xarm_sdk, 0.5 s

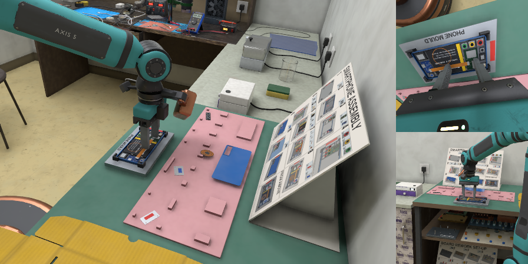R 448 316 31, 0 -2 -100, -2 100 -2, 52. Camera 749 -311 523, -21 81 -55, 95 31 9
arm.set_servo_cartesian([448.0, 315.7, 31.5, -178.6, 0.2, -179.1])
arm.set_gripper_position(405)

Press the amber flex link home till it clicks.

arm.set_servo_cartesian([468.2, 320.1, 45.3, -177.1, -0.6, -170.2])
arm.set_gripper_position(404)
